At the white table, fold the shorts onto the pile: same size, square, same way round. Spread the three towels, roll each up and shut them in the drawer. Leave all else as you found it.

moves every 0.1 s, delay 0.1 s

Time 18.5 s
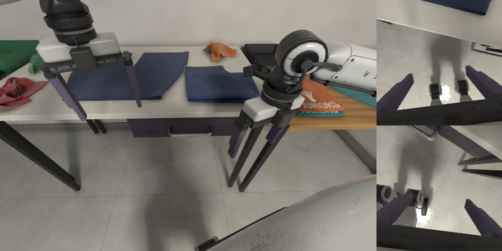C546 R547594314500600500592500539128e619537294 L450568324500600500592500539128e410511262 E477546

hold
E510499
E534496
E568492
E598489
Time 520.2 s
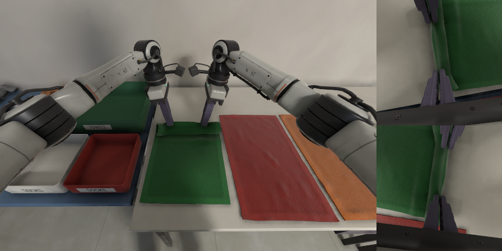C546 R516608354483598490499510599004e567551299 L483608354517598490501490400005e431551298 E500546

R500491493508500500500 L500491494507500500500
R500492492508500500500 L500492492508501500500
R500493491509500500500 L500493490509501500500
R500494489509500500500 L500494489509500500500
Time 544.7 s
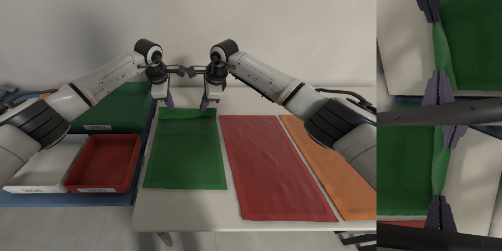C546 R516606375486595528499472596003e572552298 L482606376514595528500529404004e428553297 E500546

L500501501
hold
hold
hold
R500500500501500500500 L500499500503500500500
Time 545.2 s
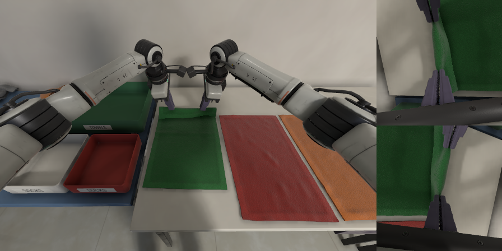C546 R516606375486595528499471596003e571552298 L482606376514595529500529404004e428553297 E500546

R500500499503500500500 L500499500505500500500
R500501498504500500500 L500499499507500500500
R500501498504500500500 L500499499509500500500
R500501498504500501500 L500500498510500500500
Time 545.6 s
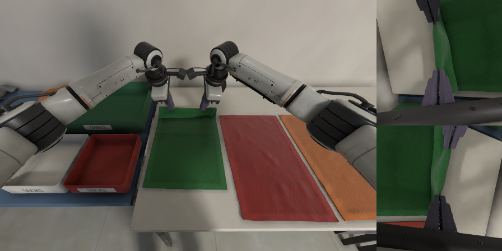C546 R516606375486594532499468595003e574553297 L482606376514593535500535406004e424554296 E500546

R500501498505501500500 L500501498509500500495
R500502497506501500500 L500502497509500500500
R500504496507500500500 L500503497509500500500
R500505496508500500500 L500504496509500500500
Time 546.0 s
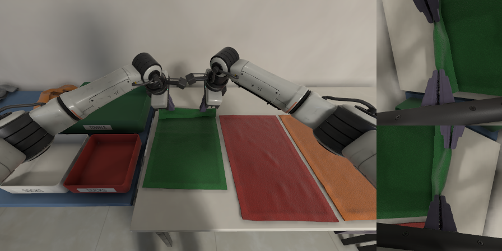C546 R516607374486591540500460592003e580557295 L482606375514586550500550413003e416559293 E500546

R500505496508500500500 L500504496508500500500
R500505496507500500500 L500504495506500500500
R500503496507500500500 L501504495505500500500
R500503496505500500500 L500503496
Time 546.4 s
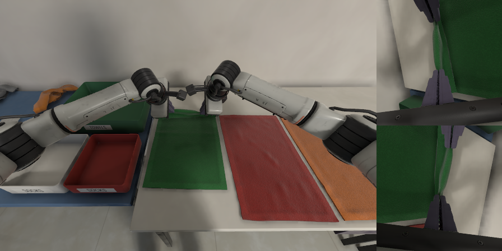C546 R516609372486586549500451587003e584559293 L482608373514580558500558419002e413562291 E500546

R499502497504499501500 L500502497502500500500
L500501498
R500500499501500500500
hold
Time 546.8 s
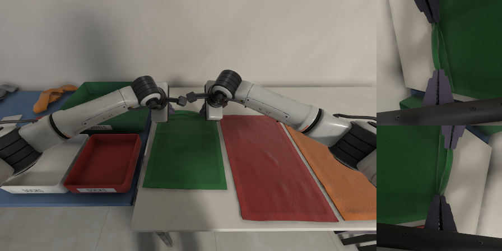C546 R515610371485583554500446584003e587561292 L483609372514578561500561421002e411563289 E500546

R500500500
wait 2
R500500499501500500500 L500499498501500500500
R500500497503500500500 L500499496502500500500
R501501496504500499500 L500500493502500500500
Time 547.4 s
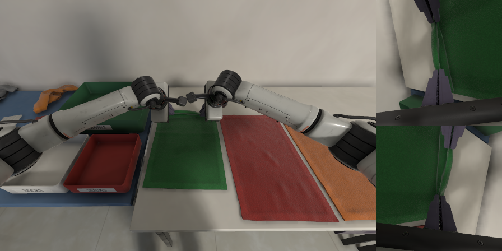C546 R515609371485583554500445584003e587562292 L483608372514578561500562421002e411563289 E500546

R500501495504500499500 L500500492503500500500
R500502494504500500500 L500500491
R500502494505500500500 L500500491502500500500
R500502495505500500500 L500500492502500500500
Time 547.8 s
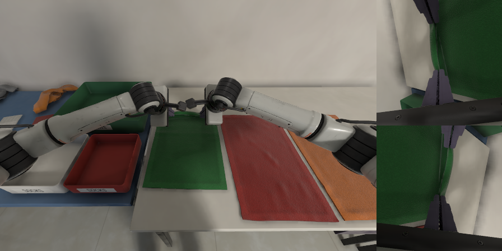C546 R516610368486580559499440580003e589563290 L483608368514576564500564423002e409565288 E500546

R500502495504500500500 L500501492502500500500e494500497
R500502495504500500500 L500502491502500500500
R500502495504500500500 L500502492502500500500
R500502495504500500500 L500503492502500500500
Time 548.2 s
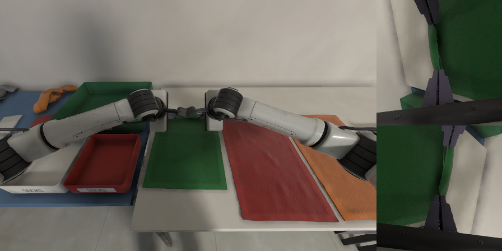C546 R516611366486575564500435576003e592566288 L483608365514574566500567426002e406565286 E500546

R500502495504500500500 L500503492503500500500
R500503496 L500503494
R500502497502500500500 L500503496502500500500
hold
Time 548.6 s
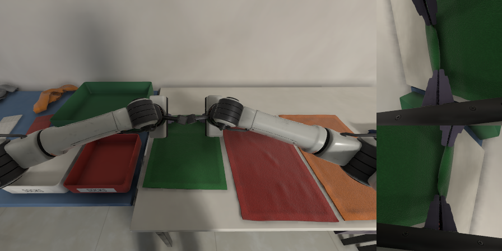C546 R515612364486572568499431573003e593568286 L483610361514571569501569428002e405568284 E500546

hold
hold
hold
R500501500 L500501500
L500503501
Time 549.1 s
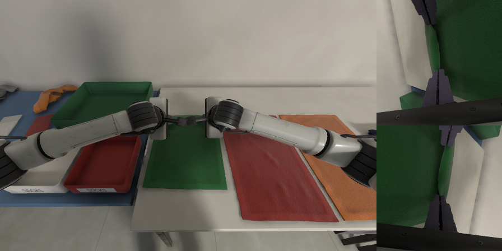C546 R516612364486572568499431572003e593568286 L483610361514571569500570428002e405568284 E500546

R500502500 L500505502
R500502499 L500505502
R500502499501501500500 L500504501
L500503501499500501500
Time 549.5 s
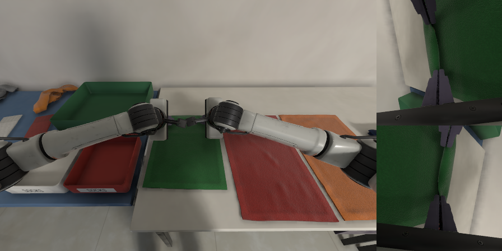C546 R516613364486571569500430572003e593569286 L483612361514571569500570428002e405569284 E500546

hold
L500500501500500500500
hold
hold
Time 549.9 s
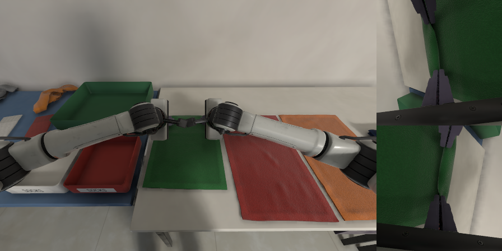C546 R516613363487571569500430572003e593569286 L483613362513572568500569428002e405569284 E500546

R500500500500500500511 L500500500500500500512
hold
hold
hold
hold
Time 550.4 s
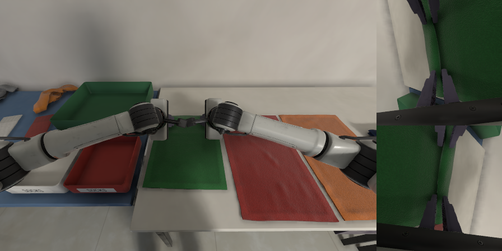C546 R516613363487571569500430572014e593569286 L483613362513572568500569428014e405569284 E500546

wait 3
R500498495498500501500e503495501 L500497496499500500500
R500494491496499501500 L499494493497500500500
R500489494493499500500 L499490495494500500500
R500487499490500500500 L500488500490500500500
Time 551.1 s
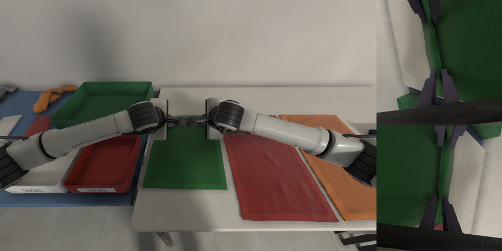C546 R516612361486573567500432574014e594567286 L482611360514573567500568426014e405568284 E500546

R500486504487500500500 L500486505487500500500
R500487506485500500500 L500486509485500500500
R500490508486500500500 L500490511486500500500
R500495510488500499500 L500495512488499500500
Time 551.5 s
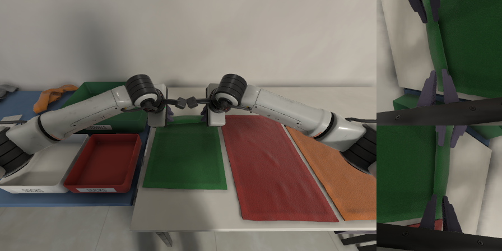C546 R516606363486584553500447585014e590561291 L482606362514584553500553415014e409562289 E500546

R500499512490500499500 L500499513490499501500
R500500514492500499500 L500499515492500501500
R501500517493501499500 L500500517493500501500
R500500519493501499500 L499500519493499501500
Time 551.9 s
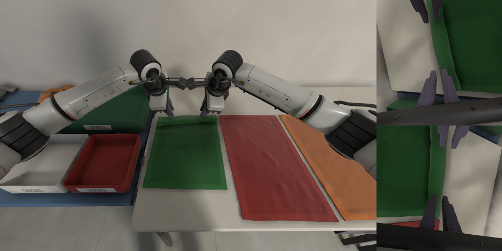C546 R516605367487591538499461592014e582556295 L482605368513591539500539408014e417557294 E500546

R500500521493500499500 L499501521492499501500
R501500522493500499500 L499500521493499501500
R501500520494501499500 L499500518495500501500
R501500514496501499500 L499500513496500501500
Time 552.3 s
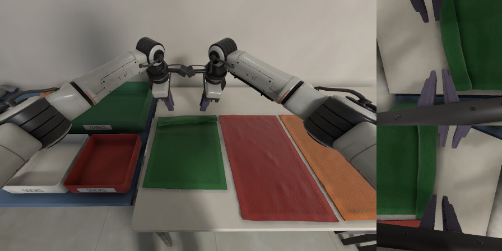C546 R516605376488595527499472596014e569550299 L482605376511595528501528404014e430551298 E500546

R501500507 L499500508
hold
R501500501
hold
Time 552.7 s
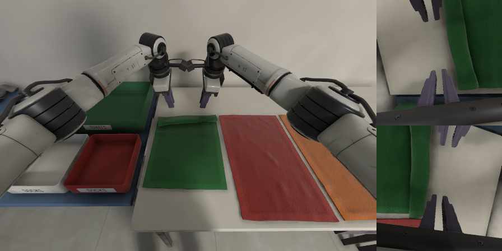C546 R516605380489597524500476597014e561547299 L482605380511597524500524403014e438548299 E500546

hold
hold
R500503500499500500497 L499503497499500500497
R500506499498500500494 L499506495498500500494
R500509499498500500500 L500510494498500500500
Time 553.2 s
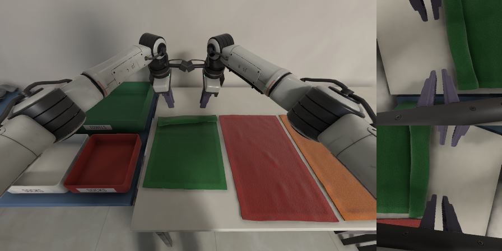C546 R516605380489597524500476597014e561547299 L482605380510597524500524403014e437548299 E500546

R500511498497500500495 L500512494498500500487
R500513498497500499500 L500513495497499500500
R500513499497500499500 L500513496497499500500
R501514499497500500500 L501514497497500500500
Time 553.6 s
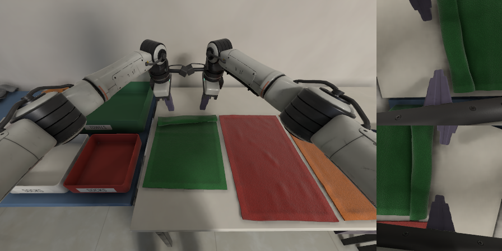C546 R516610379489598520500480598000e557548299 L482610377510597520501520402000e437550299 E500546

R500513499498500500500 L500514498497500500500
R500511499498500500500 L500511499498500500500
R500508499 L500507499499500500500
R500504500 L500504500
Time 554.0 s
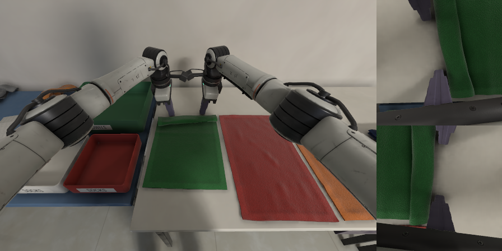C546 R516616379490598516500484599000e552548299 L482616376510598516501516401000e440552298 E500546

hold
hold
hold
hold
R500499497499500500500 L500500498499500500500
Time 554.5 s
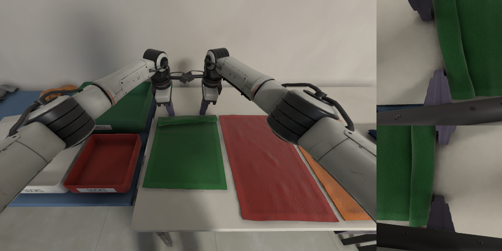C546 R516617379489598516500484599000e551548299 L482617376510598516501516401000e441552298 E500546

R500499495 L500499495
R500499493499500500500 L500498493498501500500
R500499491498500500500 L499499492
R500497491497500500500 L501497491497500500500
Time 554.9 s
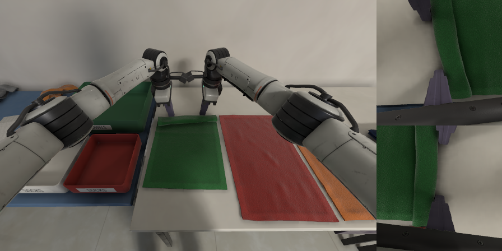C546 R516616376490598514500486599000e554549299 L482616374510599514500514401000e439552298 E500546

R500495492496500500500 L500496491496500500500
R499494492496500500500 L500494492496500500500
R499494492497500500500 L500494493497500500500
R501494492497500500500 L500494492497500500500
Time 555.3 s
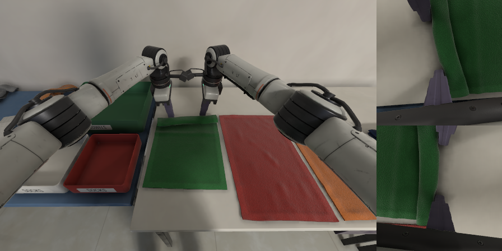C546 R516614373490599509500491600000e555549299 L482614370510599509500509400000e439552298 E500546

R501495493497500500500 L500495492497500500500
R500496492497500500500 L500495492497500500500
R499496491497500500500 L500496492497500500500
R500497491497500500500 L500497491
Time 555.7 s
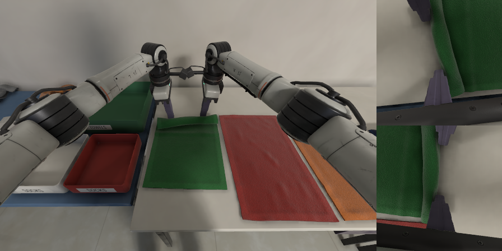C546 R516612369490599504500496600000e557548299 L482612366510599504500504400000e438551299 E500546

R500499491 L500498491498500500500
R500500490499500500500 L499500490
R500500490499500500500 L500500490
R500499491 L500500490499500500500
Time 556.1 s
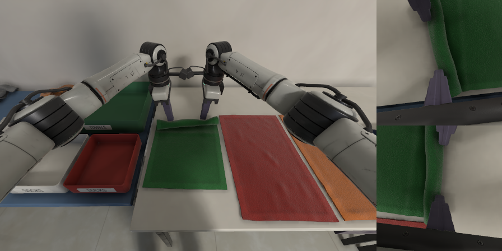C546 R516611365490599503500497600000e562550299 L482611362510599503500503400000e434552298 E500546

R500500490499500500500 L500500490
R501500490498500500500 L500500491498500500500
R500500490 L500500491
R500500491 L500501491
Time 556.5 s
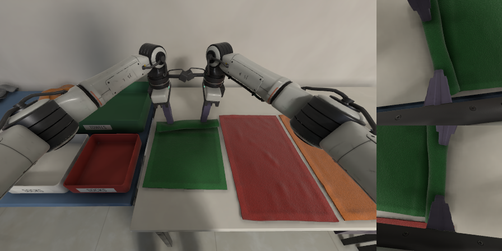C546 R516611361490599501500499600000e565551299 L482611359510599501500501400000e432553298 E500546

R500501491499500500500 L500501491
R500501492 L500501492499500500500
R500501495 L499501494
R500501497
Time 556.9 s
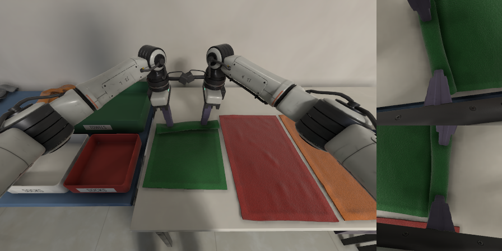C546 R516612358490599500500500600000e568553298 L482612355510599500500500400000e429555297 E500546

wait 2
L501500500
hold
R499500498 L500500498
R500500496 L500500496
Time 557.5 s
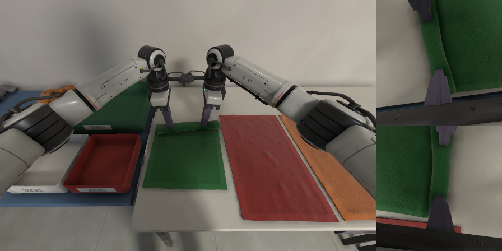C546 R516612357490599500500500600000e569553298 L482612355510599500500500400000e428555297 E500546

R500500493 L500500495
R500500491 L501500494
R500500491 L501500493
R500500491 L500500493
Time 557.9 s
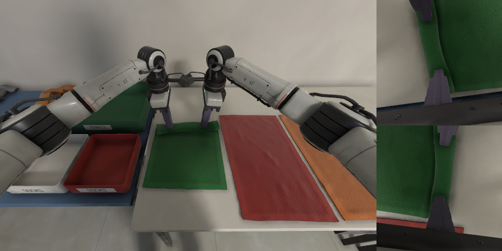C546 R516612354490599500500500600000e571555298 L482612353510599500500500400000e427556296 E500546

R500500491499500501500 L500500493
R500500490 L500500493
R500500491 L500500493
R500500491 L500500493
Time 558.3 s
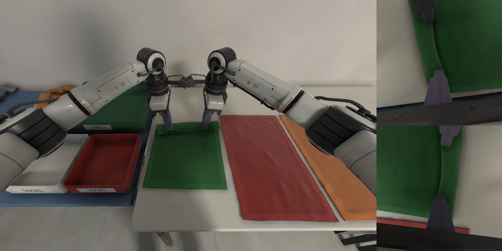C546 R516612350489599500500500600000e574556297 L482612350510599500500500400000e424557296 E500546

R500500491 L500500493
R500500491 L500500494
R500500493 L500500495
R501500495 L500500496
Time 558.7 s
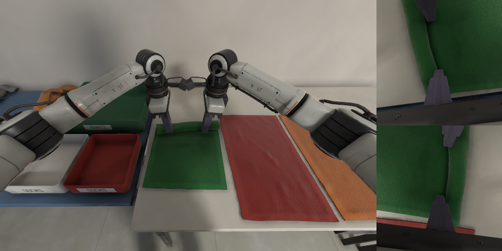C546 R516612347489599500500500600000e577557296 L482612347510599500500500400000e422558295 E500546

hold
R500500499
hold
hold
hold
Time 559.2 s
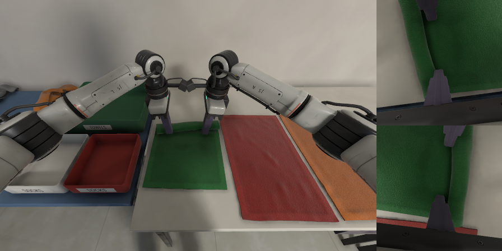C546 R516612345489599500500500600000e578558295 L482612346510599500500500400000e422558295 E500546

R500495500 L500495499500500499500
R500490500500500499500 L500489498
R500486502 L499486501
R499486506 L500486506
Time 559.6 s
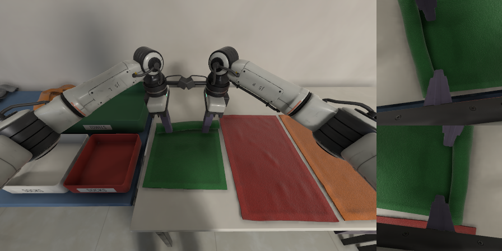C546 R516609345490599500500500600000e578557296 L482609345511599500500500400000e421558295 E500546

R500488513 L500488513
R500491519 L500491518
R500495520501500500500 L500495520
R500499519 L500499520
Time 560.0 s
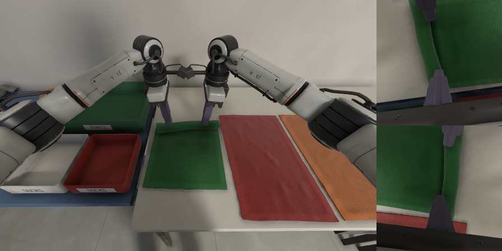C546 R516604351490599499500501600000e574552298 L482604351511599500500500400000e425553297 E500546

R501502519 L500501519501500500500
R500502520502500500500 L500503519502500500500
R500503516 L500503516
R500503511 L500503511
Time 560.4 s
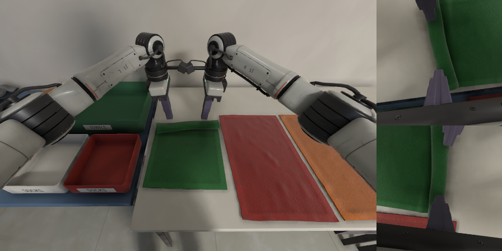C546 R516605359490599501499499600000e568549299 L482605359511599501500501400000e431550298 E500546

R500502507 L500502506
hold
hold
L500500500
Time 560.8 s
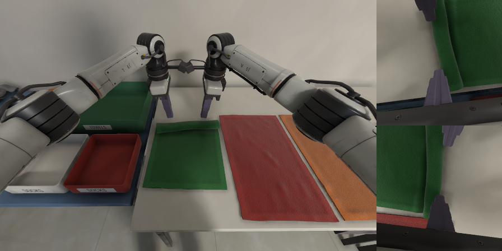C546 R516605362490599501499499600000e565548299 L482605362511599501500501400000e434549299 E500546

L500501501
R500502505 L500502504
R501505509 L500504506
R500508512 L500507508
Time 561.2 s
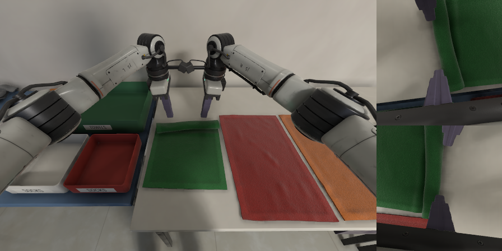C546 R516606364490599501500499600000e562548299 L482606363511599501500501400000e435549299 E500546

R500510513499500500500 L500510509500500501500
R500511510 L500512507
R500512506 L500513504
R500514502 L500514502500500500500
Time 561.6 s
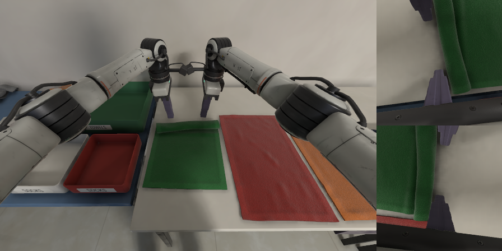C546 R516610368490599500499500600000e555546299 L482611366510599501500501400000e440549299 E500546

R500515500 L501514500
R500513499 L500513499
R500510499 L500510499
L500505499
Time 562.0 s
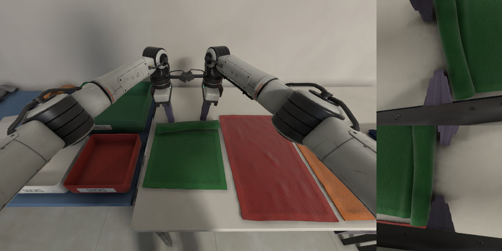C546 R516616368490599500499500600000e554549299 L482616366510599501500501400000e441551299 E500546

R500501500
hold
hold
R500499496 L500500496499500500500
R500498491499501501500 L499499491
